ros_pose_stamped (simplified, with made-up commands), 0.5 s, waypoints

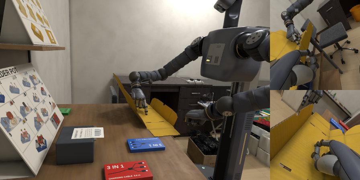R 489 -95 784, 0 9 -100, -4 99 9, 0, tips 33 78 94, 29 110 121, 5 40 64, -10 37 59, -22 38 55. L 315 188 787, 8 -23 -97, -32 92 -24, 0, tips 33 -78 95, 29 -110 121, 5 -40 64, -10 -37 59, -22 -37 55. Base. Camera 758 859 1133, -23 -95 -22, -97 22 5
right_pose: {position: {x: 0.4890, y: -0.0951, z: 0.7841}, orientation: {x: 0.022, y: -0.999, z: -0.046, w: 0.001}}
right_gripper: {position: 0.0000}
right_thumb: {thumb_x: 0.0330, thumb_y: 0.0783, thumb_z: 0.0944}
right_index: {index_x: 0.0287, index_y: 0.1103, index_z: 0.1211}
right_middle: {middle_x: 0.0053, middle_y: 0.0403, middle_z: 0.0639}
right_ring: {ring_x: -0.0098, ring_y: 0.0375, ring_z: 0.0590}
right_little: {little_x: -0.0221, little_y: 0.0377, little_z: 0.0547}
left_pose: {position: {x: 0.3150, y: 0.1875, z: 0.7870}, orientation: {x: -0.167, y: 0.979, z: -0.119, w: 0.018}}
left_gripper: {position: 0.0000}
left_thumb: {thumb_x: 0.0329, thumb_y: -0.0778, thumb_z: 0.0946}
left_index: {index_x: 0.0291, index_y: -0.1101, index_z: 0.1210}
left_middle: {middle_x: 0.0054, middle_y: -0.0400, middle_z: 0.0636}
left_ring: {ring_x: -0.0099, ring_y: -0.0374, ring_z: 0.0592}
left_little: {little_x: -0.0220, little_y: -0.0373, little_z: 0.0548}
base: {forward: 0.0000, left: 0.0000, turn_left: 0.000}

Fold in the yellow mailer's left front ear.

right_pose: {position: {x: 0.4871, y: -0.1012, z: 0.7718}, orientation: {x: 0.026, y: -0.999, z: -0.019, w: 0.001}}
right_gripper: {position: 0.0005}
right_thumb: {thumb_x: 0.0330, thumb_y: 0.0782, thumb_z: 0.0942}
right_index: {index_x: 0.0286, index_y: 0.0863, index_z: 0.1261}
right_middle: {middle_x: 0.0052, middle_y: 0.0403, middle_z: 0.0645}
right_ring: {ring_x: -0.0098, ring_y: 0.0375, ring_z: 0.0588}
right_little: {little_x: -0.0219, little_y: 0.0373, little_z: 0.0553}
left_pose: {position: {x: 0.3938, y: 0.1712, z: 0.7888}, orientation: {x: -0.076, y: 0.987, z: -0.140, w: 0.011}}
left_thumb: {thumb_x: 0.0323, thumb_y: -0.0780, thumb_z: 0.0946}
left_index: {index_x: 0.0292, index_y: -0.1099, index_z: 0.1210}
left_middle: {middle_x: 0.0055, middle_y: -0.0400, middle_z: 0.0635}
left_ring: {ring_x: -0.0099, ring_y: -0.0375, ring_z: 0.0591}
left_little: {little_x: -0.0217, little_y: -0.0380, little_z: 0.0547}
base: {forward: 0.0001, left: 0.0000, turn_left: 0.000}
